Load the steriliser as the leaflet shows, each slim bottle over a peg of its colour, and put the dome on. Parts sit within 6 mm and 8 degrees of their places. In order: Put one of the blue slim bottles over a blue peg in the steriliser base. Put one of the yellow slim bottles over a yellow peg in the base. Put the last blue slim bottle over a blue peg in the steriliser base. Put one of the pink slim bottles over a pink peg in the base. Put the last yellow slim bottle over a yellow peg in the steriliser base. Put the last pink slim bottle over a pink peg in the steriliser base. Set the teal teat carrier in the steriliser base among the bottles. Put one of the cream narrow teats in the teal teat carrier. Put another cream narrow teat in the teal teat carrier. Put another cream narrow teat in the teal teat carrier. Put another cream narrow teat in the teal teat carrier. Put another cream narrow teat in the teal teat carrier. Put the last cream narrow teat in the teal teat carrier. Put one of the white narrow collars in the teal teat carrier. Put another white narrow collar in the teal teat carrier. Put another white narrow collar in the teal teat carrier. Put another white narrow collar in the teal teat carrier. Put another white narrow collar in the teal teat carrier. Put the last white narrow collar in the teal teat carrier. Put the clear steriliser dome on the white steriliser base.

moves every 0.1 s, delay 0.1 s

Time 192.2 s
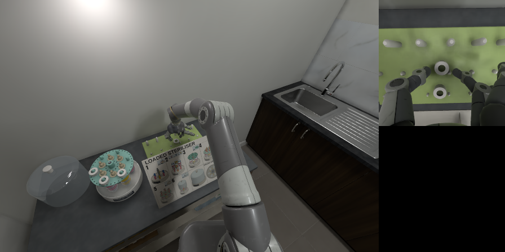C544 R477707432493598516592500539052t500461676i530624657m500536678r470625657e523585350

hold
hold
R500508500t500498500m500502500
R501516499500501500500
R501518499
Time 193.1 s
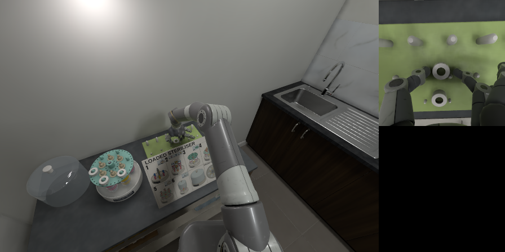C544 R477715432494598516592500538055t500460676i530624657m500538678r470625657e522590351

hold
hold
hold
R500500500t500509500m500491500
Rt500501500m500498500
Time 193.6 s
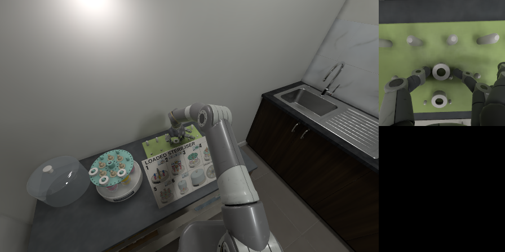C544 R477716432494598516593500538055t500460676i530624657m500538678r470625657e523591352

Rt500505499i500497503m500493499r500496504
Rt500505500i500501500m500495500r500499500
Rt500505500r500500499
Rt500505500m500496500r500502498
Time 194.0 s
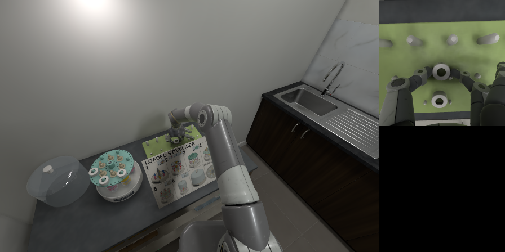C544 R477716432494598516593500538042t500466676i530624657m500530678r470622659e523591352

Rt500501500
Rt500503499i500496503m500493498r500498502
R500496500t500504499i500493506m500492498r500493506
R500489500t500505499i500493506m500491498r500493506
R496479497500499500500i500492506m500492498r500492506
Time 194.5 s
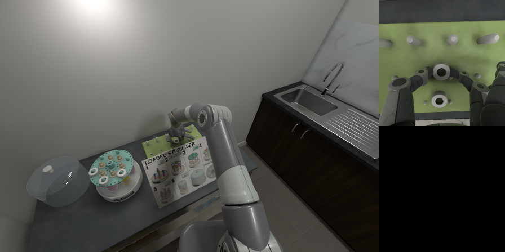C544 R477715432494598516593500538039t500467676i530622659m500529678r470622659e523591351

R490470493500498500500i500492506r500492506
R480467487500495500500i500492506r500492506
R470470480500493500500i500492505r500492505
R464475476500492500500i500492505r500492505
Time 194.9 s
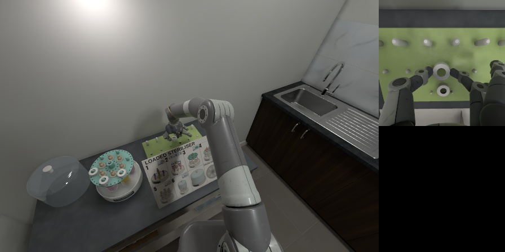C544 R472703429493598516591500542039t500467676i530613666m500529678r470613666e522582348

R462477475499491500500i500494504r500492505
R461477475499491500500i500493504r500493504e488488490
R461477475500491500500e488489490
R462478475500491500500i500498501r500496502
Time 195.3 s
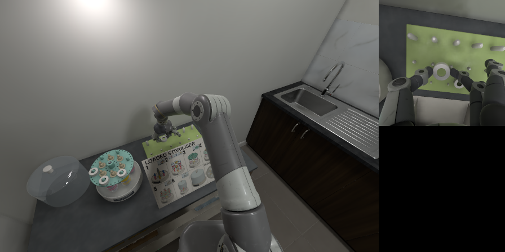C544 R455692418490598515585500553039t500467676i530605672m500529678r470604672e516574343

R462477475500491500500i500498501
R462477476499491500500
R462477475499491500500
R462478475500491500500
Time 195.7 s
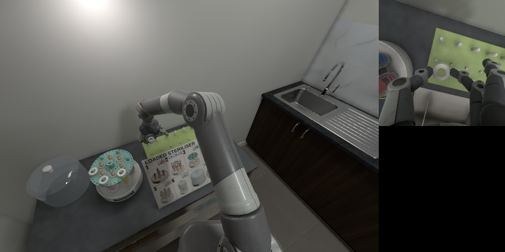C544 R438682407489598514576500565039t500467676i530601674m500529678r470600674e510569338

R461477475500491500500
R462477475500491500500
R462477476500491500500e485499492
R461478475499491500500
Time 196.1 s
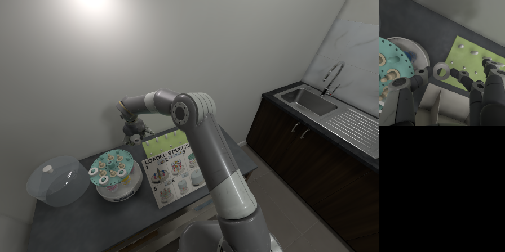C544 R421672396487598512566499575039t500467676i530600674m500529678r470600674e502566332

R461480474499491500500
R460483474500490500500
R459486474500490500500
R459492473500491500500
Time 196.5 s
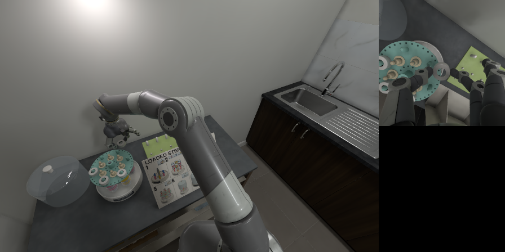C544 R403663385486598510555500584039t500467676i530600674m500529678r470600674e494567328

R459499474500491500500
R464506477500491501500
R473510483500494501500
R484509490500496501500
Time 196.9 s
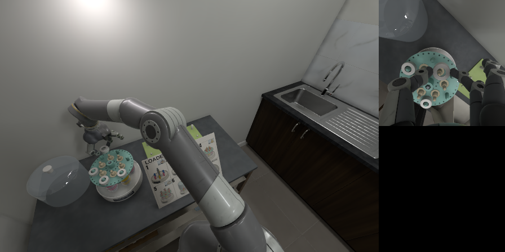C544 R385662373485599507542500591038t500467676i530600674m500529678r470600674e482574324

R491507494
R495504497500499500500
R498502499
hold
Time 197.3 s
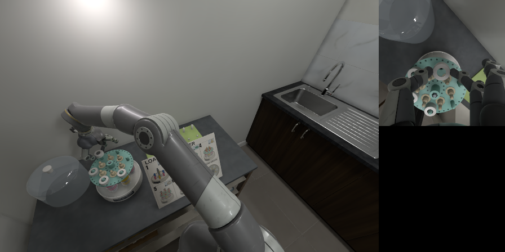C544 R379665370484599507538500592038t500467676i530600674m500529678r470600674e478578323

R501500500
hold
hold
hold
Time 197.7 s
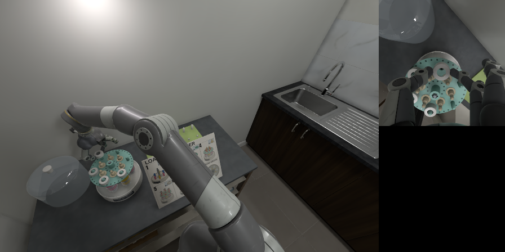C544 R379665370484599507538500592038t500467676i530600674m500529678r470600674e478578323

R500508500
R500517500
R500519500
R500514500e502507506
